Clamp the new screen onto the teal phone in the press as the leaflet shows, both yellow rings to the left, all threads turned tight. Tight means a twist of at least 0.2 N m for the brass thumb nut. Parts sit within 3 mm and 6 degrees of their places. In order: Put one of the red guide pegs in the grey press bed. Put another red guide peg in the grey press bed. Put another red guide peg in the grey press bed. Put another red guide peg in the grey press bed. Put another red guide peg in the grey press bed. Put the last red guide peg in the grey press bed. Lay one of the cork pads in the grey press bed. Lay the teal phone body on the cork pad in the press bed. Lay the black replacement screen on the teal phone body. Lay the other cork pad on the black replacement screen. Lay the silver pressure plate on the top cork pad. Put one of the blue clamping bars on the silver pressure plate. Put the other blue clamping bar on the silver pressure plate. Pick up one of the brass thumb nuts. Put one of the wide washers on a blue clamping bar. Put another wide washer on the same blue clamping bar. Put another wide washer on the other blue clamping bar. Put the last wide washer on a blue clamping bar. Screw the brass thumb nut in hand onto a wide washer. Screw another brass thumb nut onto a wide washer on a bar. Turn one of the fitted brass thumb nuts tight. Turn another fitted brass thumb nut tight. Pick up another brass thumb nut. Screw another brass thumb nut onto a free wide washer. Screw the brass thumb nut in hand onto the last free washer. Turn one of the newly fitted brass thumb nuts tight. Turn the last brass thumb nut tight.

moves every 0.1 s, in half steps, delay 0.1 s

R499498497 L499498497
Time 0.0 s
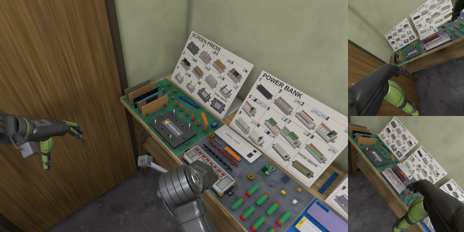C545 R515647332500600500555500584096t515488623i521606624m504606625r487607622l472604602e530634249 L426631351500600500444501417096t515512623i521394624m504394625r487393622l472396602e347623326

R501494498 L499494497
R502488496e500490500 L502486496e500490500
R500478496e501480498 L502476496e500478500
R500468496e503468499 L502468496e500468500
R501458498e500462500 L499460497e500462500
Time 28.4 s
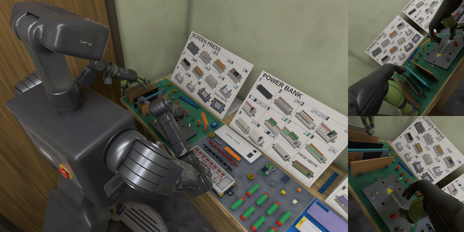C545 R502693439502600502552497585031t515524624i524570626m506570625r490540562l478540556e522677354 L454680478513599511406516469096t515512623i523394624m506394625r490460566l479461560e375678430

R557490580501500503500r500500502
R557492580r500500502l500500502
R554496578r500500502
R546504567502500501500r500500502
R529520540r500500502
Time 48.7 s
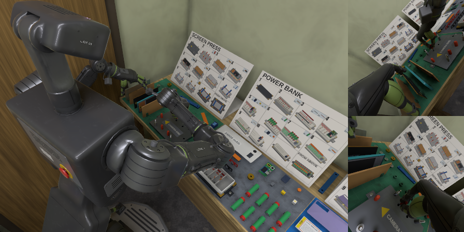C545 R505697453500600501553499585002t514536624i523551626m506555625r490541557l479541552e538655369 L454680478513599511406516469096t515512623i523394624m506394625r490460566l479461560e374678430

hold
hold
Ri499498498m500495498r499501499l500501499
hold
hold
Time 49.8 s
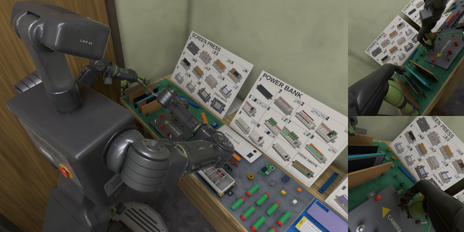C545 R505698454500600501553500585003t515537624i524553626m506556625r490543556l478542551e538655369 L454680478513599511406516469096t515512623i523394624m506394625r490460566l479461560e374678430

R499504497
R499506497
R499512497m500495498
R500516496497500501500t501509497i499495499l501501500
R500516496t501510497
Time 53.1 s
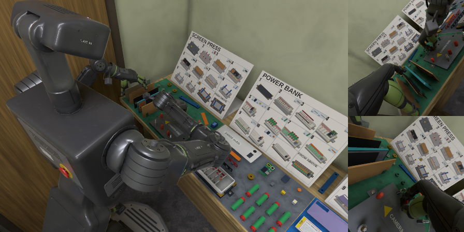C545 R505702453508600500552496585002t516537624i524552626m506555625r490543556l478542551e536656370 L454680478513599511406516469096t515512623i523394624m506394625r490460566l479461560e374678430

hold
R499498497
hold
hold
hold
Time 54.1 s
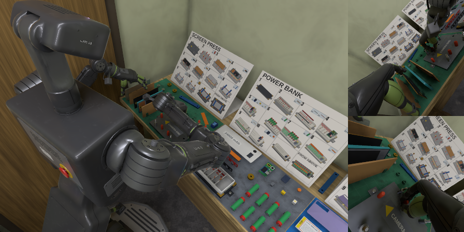C545 R505703453508600500552496585003t515537624i524553625m506556626r490543556l478542551e535657370 L454680478513599511406516469096t515512623i523394624m506394625r490460566l479461560e374678430

R502498496502500501500t500502500i500499500m500499500
Rt500499500i500501500m500501500
R501496498500500500500t500497500i500503500m500503500
R501476498t500495500i500505500m500505500
R508456498t500486499i501517500m500514499r500498503l501498503e514478508
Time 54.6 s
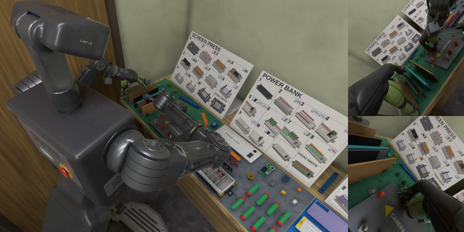C545 R505702453507600500552496585007t515534624i524554625m506558626r490543556l478542551e536657370 L454681478513599511406516469096t515512623i523394624m506394625r490460566l479461560e374678430

R534454491501500503500t500490500i500516500m500512500r500499503l500499503
R564462486500500504500t500494500i499510500m500507500r500498506l501498505
R586472482501500507500r500499503l500499502
R593482482501500507500r500500502l500500502
R588494483501500507500r500500502l500500502
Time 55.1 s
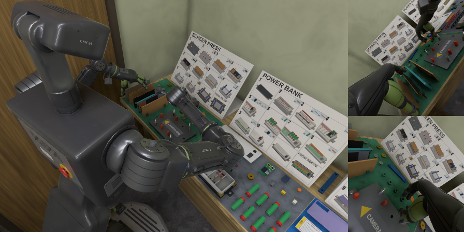C545 R520692451504600500552498585031t515524624i524570626m506570625r490541562l478540556e544651364 L454680478513599511406516469096t515512623i523394624m506394625r490460566l479461560e374678430

R574504485502500505500e530486457
R547518489r500500502
R519526494502500501500r500500502l501500502
R504520497
R498506499500500500500
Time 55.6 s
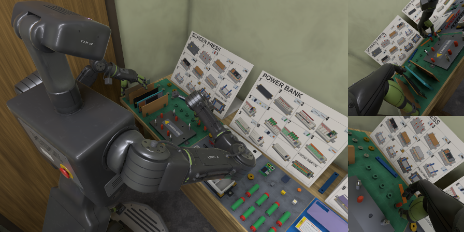C545 R533696448500600501552499585031t515524624i523569626m506570625r490541564l478540559e550649355 L454680478513599511406516469096t515512623i523394624m506394625r490460566l479461560e374678430

Rr500499501l500499501
R499498497
hold
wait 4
R499514497t500505500i500494500m501495500
R499528497
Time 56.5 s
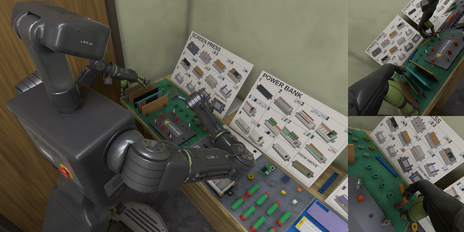C545 R533697448500600501552499585030t515524624i523569626m506570625r490540566l478539560e550650355 L454680478513599511406516469096t515512623i523394624m506394625r490460566l479461560e374678430

R497526496t500505500i500494500m500495500
R499514497t500505500i500494500m500494500
R499506497t500504500i500494500m500494500
Rt500504500i500494500m500494500
Rt500505500i500494500m500494500
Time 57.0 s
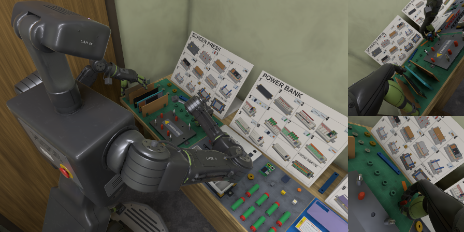C545 R533702448500600501552499585013t515532624i523559626m507560626r490540566l478539560e549652354 L454680478513599511406516469096t515512623i523394624m506394625r490460566l479461560e374678430

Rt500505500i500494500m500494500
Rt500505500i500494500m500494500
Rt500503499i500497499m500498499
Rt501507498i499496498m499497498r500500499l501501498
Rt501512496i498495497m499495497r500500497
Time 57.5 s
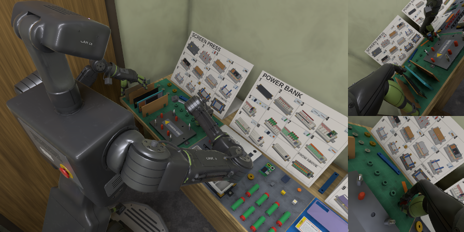C545 R533702448500600501552499585005t515534625i524553626m507555626r490540566l478539560e549652354 L454680478513599511406516469096t515512623i523394624m506394625r490460566l479461560e374678430

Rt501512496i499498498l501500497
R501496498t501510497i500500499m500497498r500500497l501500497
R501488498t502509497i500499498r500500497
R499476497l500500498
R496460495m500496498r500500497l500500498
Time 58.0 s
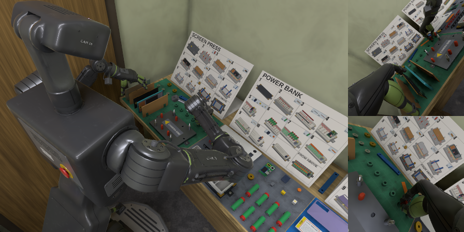C545 R533701448500600501552499585003t515536624i524552626m506556626r490540561l479539556e549652354 L454680478513599511406516469096t515512623i523394624m506394625r490460566l479461560e374678430

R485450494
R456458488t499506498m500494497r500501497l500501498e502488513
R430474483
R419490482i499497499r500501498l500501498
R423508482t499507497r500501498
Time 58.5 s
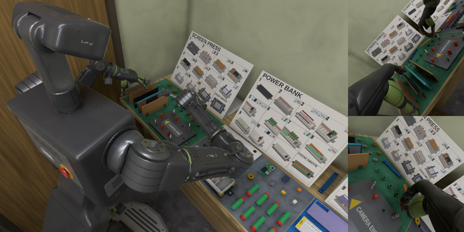C545 R522692446500600501552499585003t516537624i524553625m506556625r490541558l478540553e549650357 L454680478513599511406516469096t515512623i523394624m506394625r490460566l479461560e374678430

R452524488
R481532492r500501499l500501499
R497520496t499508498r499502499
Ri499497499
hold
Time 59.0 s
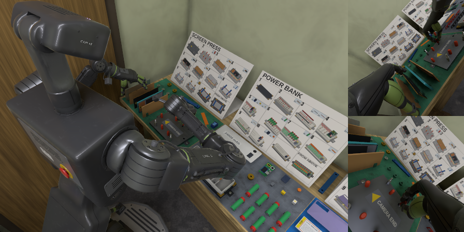C545 R513697444500600501552499585003t516537624i524553625m506556625r490543556l478542551e545655359 L454680478513599511406516469096t515512623i523394624m506394625r490460566l479461560e374678430

R499498497t500509497m499494497
hold
Rm500493497
R501498498t499509497i499496499
hold
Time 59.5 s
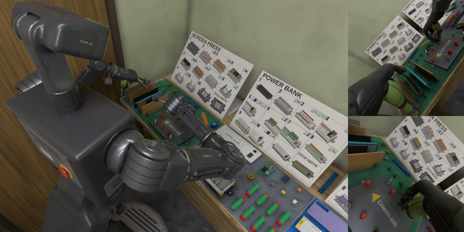C545 R513697444500600501552499585002t516537624i524553625m506556625r489543556l478542551e545655359 L454680478513599511406516469096t515512623i523394624m506394625r490460566l479461560e374678430

hold
hold
R497494496508500498500
R496490495514500494500
R497492496511500497500
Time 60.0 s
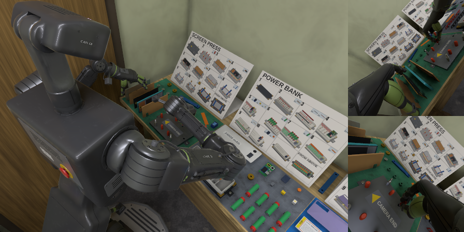C545 R513697444501600505552495585002t516537624i524553625m507556626r489543556l478542551e545655358 L454681478513599511406516469096t515512623i523394624m506394625r490460566l479461560e374678430

hold
hold
hold
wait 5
R500502496503500499500
R500504496
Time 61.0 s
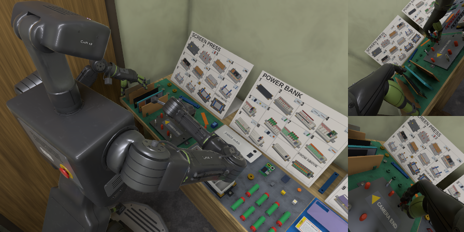C545 R513696444502600508552492585002t516537624i524553625m507556626r489543556l478542551e545656357 L454680478513599511406516469096t515512623i523394624m506394625r490460566l479461560e374678430

R499504497
R501504498
R499506497
R501508498
R501510498
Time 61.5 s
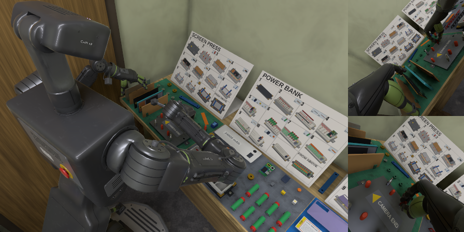C545 R513698444503600509552491585002t516537624i524553625m507556626r489543556l478542551e545657356 L454680478513599511406516469096t515512623i523394624m506394625r490460566l479461560e374678430

R499512497
hold
hold
hold
Rt498509497i499497499m499492496
hold
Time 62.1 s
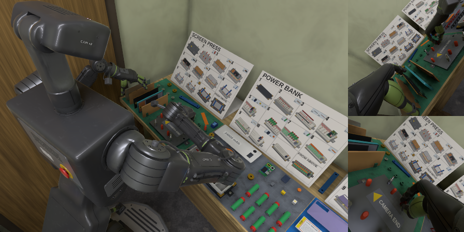C545 R513701444502600509552491585002t516537624i524553625m507556626r489543556l478542551e544658355 L454680478513599511406516469096t515512623i523394624m506394625r490460566l479461560e374678430

hold
hold
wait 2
R501498498502500501500t499504499i500498499m500496498
Rt500501500i500499500m500499500
Rt500498500i500502500m500502500
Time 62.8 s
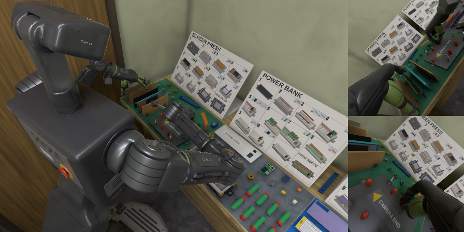C545 R513701444502600509552491585003t515536624i524552625m506556625r489543556l478542551e544658355 L454680478513599511406516469096t515512623i523394624m506394625r490460566l479461560e374678430

R499496497t500496500i500505500m500504500e504492505
R501476498t500489500i501516501m500511500r500499502l500499501
R506454497498500499500t500487500i500518499m500514499r501496503l500500503
R531448494t500493500i499512500m500509500r500499505l500499503
R557458492495500502500i499503500m500503500r500499503l501498506
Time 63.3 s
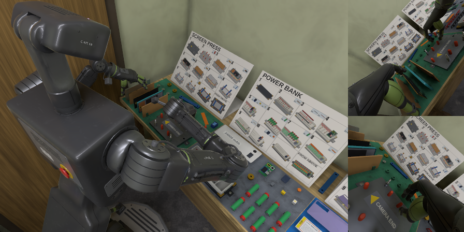C545 R514694443502600509552491585029t515525624i524568625m506569625r490541558l478541553e546655356 L454681478513599511406516469096t515512623i523394624m506394625r490460566l479461560e374678430

R581476489492500502500r500501505l501499503
R593492486492500502500i500499500r500499505l500500503
R590504484494500503500l500500502e528472460
R575516488495500502500r500500502
R545526492497500501500r500500501
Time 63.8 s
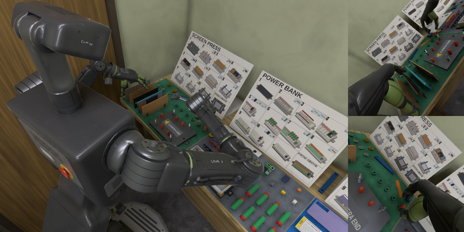C545 R536691440500600502552498585030t515525624i523569626m506570625r490540565l478540558e554647348 L454680478513599511406516469096t515512623i523394624m506394625r490460566l479461560e374678430

R516532495r500500501l501500501
R501520498
hold
R498498499
hold
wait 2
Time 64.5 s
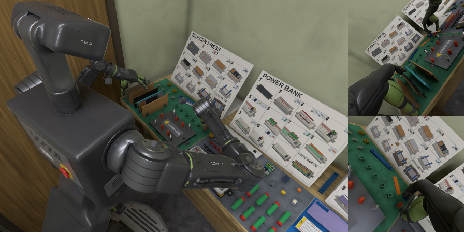C545 R540697440500600502552499585030t515525624i523569625m506570625r490540566l479540559e554648345 L454680478513599511406516469096t515512623i523394624m506394625r490460566l479461560e374678430

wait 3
R499514497t500504500i500495500m500495500
R499528497
R499528497t500504500i500495500m500495500
R499516497t500503500i500494500m500495500
R499506497t500503500i500495500m500495500
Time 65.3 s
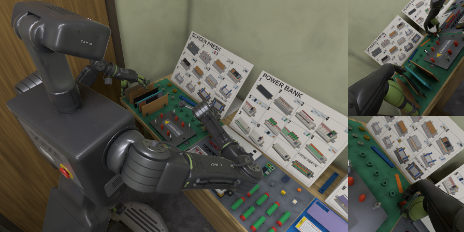C545 R540702440500600502552499585020t515529624i523564626m506564625r490540566l479540559e553650345 L454680478513599511406516469096t515512623i523394624m506394625r490460566l479461560e374678430

Rt500503500i500494500m500495500
Rt500504500i500494500m500495500
Rt500504500i500494500m500495500
Rt500504501i500494500m500495500
Rt500504500i500494499m500494499
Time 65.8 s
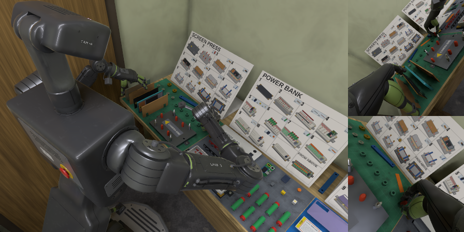C545 R540703440500600502552499585007t515533624i524555626m506556626r490540566l479540559e553651345 L454680478513599511406516469096t515512623i523394624m506394625r490460566l479461560e374678430

Rt500501499i500498499m500499499
Rt500506497i499497498m500498498r500500499
Rt501511496i499496498m500497498r500500497l500500497
R499496497t501512496i498495498m500495498
R499488497t501511497r500500497l501500497
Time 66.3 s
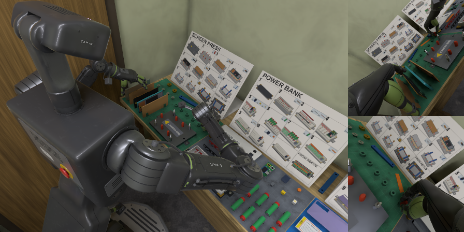C545 R540703440500600502552499585004t515535624i524553625m506555625r490540564l479540558e553651345 L454680478513599511406516469096t515512623i523394624m506394625r490460566l479461560e374678430

R498476499t501510497i498494498r500500497l501501498
R493462496l501501498
R483454489r500500497l500500498
R459464474i499496498m499494497l500500498e505490498
R435478461r500501497l500500498e502498496
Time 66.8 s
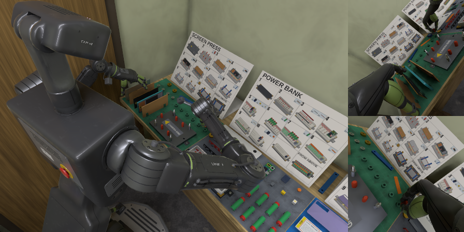C545 R537694438500600502553498585003t515536624i523552625m506555625r490540560l479540554e554648344 L454680478513599511406516469096t515512623i523394624m506394625r490460566l479461560e374678430

R422486454
R421492453i499496499r500501498l500501498
R427500459
R439510465r500501498
R464522479t500508498i499497499m500495498
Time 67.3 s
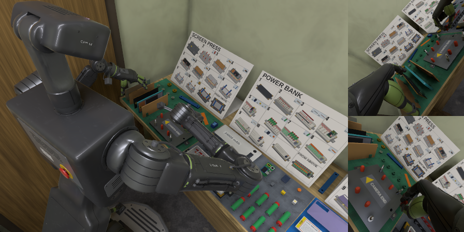C545 R517693427500600502552498585003t516536624i523552625m506555625r490541557l478541551e553651344 L454680478513599511406516469096t515512623i523394624m506394625r490460566l479461560e374678430

R487528491t500506498i500498499m500496498r499501499
R497520496r499501500
hold
Rr500501500
R499498497
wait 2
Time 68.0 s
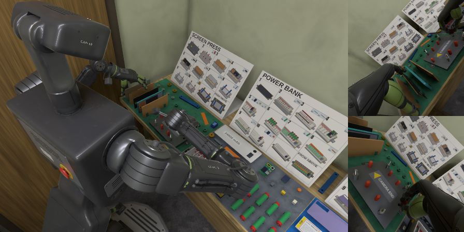C545 R514698425500600501552499585003t516536624i524552625m506555625r490543556l478541551e551655343 L454680478513599511406516469096t515512623i523394624m506394625r490460566l479461560e374678430

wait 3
R498502499506500497500
R496506498512500495500
R497506496
R499504497
R499506497
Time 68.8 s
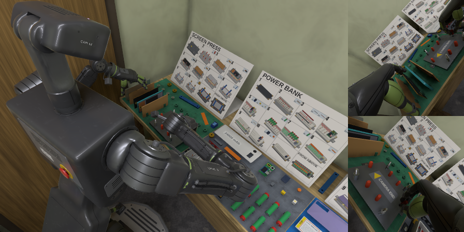C545 R514699425502600507552493585003t516536624i524552625m506555625r490543556l478541551e550656342 L454680478513599511406516469096t515512623i523394624m506394625r490460566l479461560e374678430

R498508499
R498512499
R499512497501500498500
R501506498
hold
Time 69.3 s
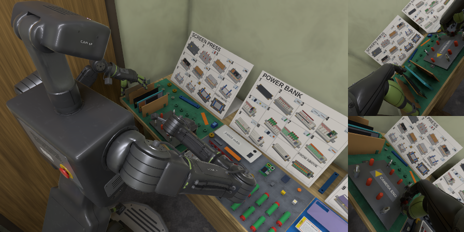C545 R514702425503600507552493585003t516536624i524552625m506555625r490543556l478541551e549658341 L454680478513599511406516469096t515512623i523394624m506394625r490460566l479461560e374678430

Rt499506499
hold
hold
R499500497
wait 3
R501498498501500503500t499503499i500499500m500497499 L506498506498484495500t500489501i501515501m500512500
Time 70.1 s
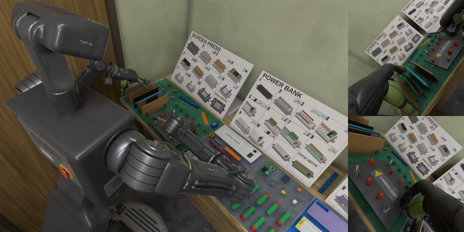C545 R514702425503600507552493585003t515536624i524552625m506555625r490543556l478541551e549658341 L454680478513599511406516469096t515512623i523394624m506394625r490460566l479461560e374678430

Rt500499500i500499500m500499500 L515498515494466490500
Rt500498500i500502500m500502500 L519498519493454487500t500486501i500513500m500512500
R499496497501500498500t500496500i500504500m500504500 L524498524494448486500t500488500i500511500m500512500
R498476499t500490500i501514501m500512500r500499502l500499501e506486510 L525498525493442483500t500488500i500512500m500512500
R498454504501498498500t500479500i500522500m500524499r500498504l500499504 L525498525491442482500t500488500i500512500m500512500
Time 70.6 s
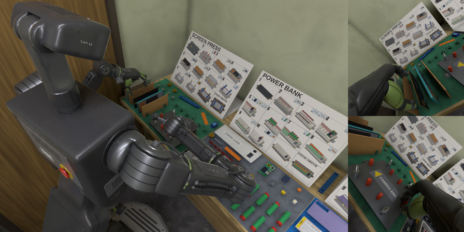C545 R514701425502600507552493585009t515532624i524555625m506558626r490543556l478541551e549658340 L459681484520597511427523436067t515495624i524415626m506412625r490460566l479461560e382683426

R500440518506494497500t500470500i501534500m500529500r500499503l500499503 L524498524493442483500t500489500i500512500m500512500
R498438538512490495500t500472500i499531500m500529500r500499506l501499505 L524500524493440483500t500490500i500512500m500512500e557512483
R497446562520484492500r500499505l501499504 L525498525493440483500t500490500i500512500m500512500e536500505
R494456579527480492500i499508499r500499505l501499504 L524498527491440482500t500490500i500506500m500512500e526492523
R495462586531478489500t500498500r500500502 L524498527491440482500t500490500i500506500m500505500e529488531
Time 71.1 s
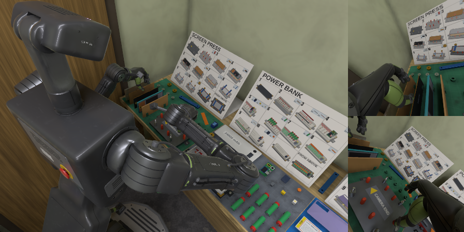C545 R514687436506598519543480588083t515497625i524595626m506596626r490540564l479539558e551653346 L466680491529594517477525406032t515479625i524434626m506430626r490460566l479461560e397687420

R495464586529478488500r500500502 L524500527491440482500t500494500m500506500e533484536
R495464586529478488500i500501500r500500501l500500501 L525498525491442482500t500496500e538480539
R495464586531478489500 L525498525491442482500t500498499i500502499m500502499e543474543
R497464587531476489500 L525498525493440483500t501488497i499506498m500505498r500500498l500500498e550470542
R497464587531476489500 L525498525493440483500t500496499i500502499m500502499r500500499l500500499e567472527
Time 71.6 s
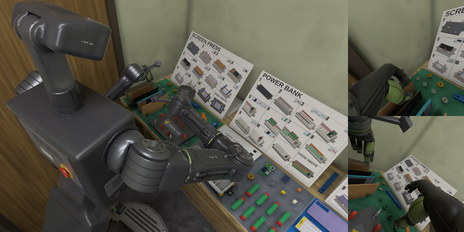C545 R513677461509588546521453586086t515496625i524597625m506597626r490540566l479539560e549651355 L474681499533590527534515407016t515470624i524439625m506438625r490460566l479461560e407682430

R497464587531478489500 L525498522492446485500t501491498i499504499m500505499r500500498l500500498
R498464585531478489500 L522498518492452485500t501488496i499505499m500506498r500500497l501500497
R495466581530478491500 L518496517494458486500t499504501i500497501m500497501r500500501l500500501
R495470574527480492500 L514498512494466490500t499509503
R498476560522484493500m501500500 L508498506498482495500r500500502l500500502
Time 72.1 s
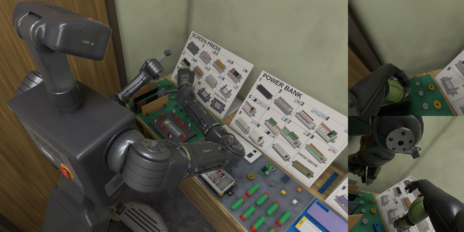C545 R512667486505572569499431572086t515496625i524597625m506597626r490540566l479539560e544651364 L480681505531588536574502432004t516461622i523442624m506442624r490460564l479461558e425675433

R498484542516488495500 Lr500500501
R498490521 L498496499500500500500
R497494505504498497500
R501496498503500499500 L499498497
hold
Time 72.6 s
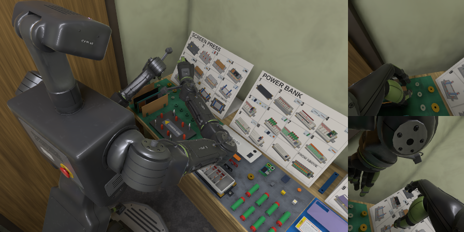C545 R512664494502565576491424565085t515496625i524597625m507597626r490540566l479539560e540653370 L481681506530588537577500436015t515468625i523439625m506438625r490460566l478461559e429673433

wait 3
R496498498
hold
R496498498
hold
hold
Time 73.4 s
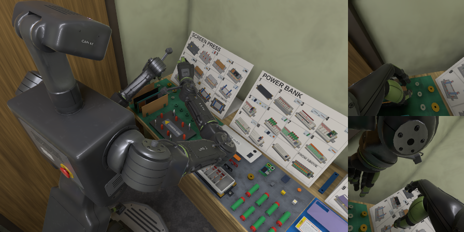C545 R512664494502564576492424564085t515496625i524597625m507597626r490540566l479539560e539653369 L481681506530588537577500436015t515468625i523439625m506438625r490460566l478461559e429673433

hold
Ri499500500m500499500
Rt500498500i497503500m499486498
Rt500495499i495506499m498460482
Rt500493499i493507499m499454463
Rt500493498i494505498m501465454
Rt500496499
